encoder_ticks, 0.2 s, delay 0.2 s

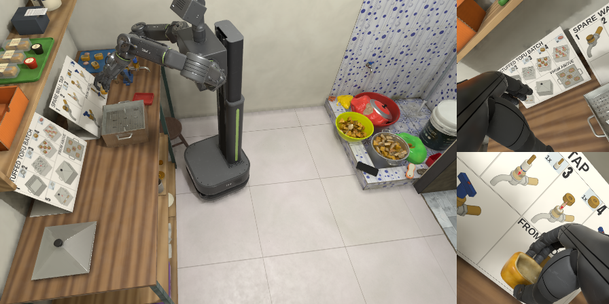R joints 66 54 -73 110 35 -78 74, 572 -250 138, 10 -3 -99, 95 -30 11, 34, tips 13 16 105, 20 62 105, 6 62 105, -8 34 50, -18 34 46. L joints 152 38 -122 107 104 -70 61, 488 141 436, 0 0 -100, -100 0 0, 81, tips 13 10 103, 18 -89 104, 3 -90 105, -11 -90 102, -24 -88 86. Torso joints 735. Base. Camera 476 1242 1266, -25 -55 -80, -91 42 0
2801,2667,1215,3296,2445,1161,2893,34,13,16,105,20,62,105,6,62,105,-8,34,50,-18,34,46,3774,2486,663,3270,3236,1252,2742,81,13,10,103,18,-89,104,3,-90,105,-11,-90,102,-24,-88,86,735,0,0,2048

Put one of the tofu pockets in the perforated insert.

3007,2486,984,3284,2503,1108,3072,19,13,21,104,20,60,105,6,59,104,-8,35,50,-18,34,45,3775,2486,663,3269,3237,1251,2741,81,13,10,103,18,-89,104,3,-90,105,-11,-90,102,-24,-88,86,734,0,0,2048
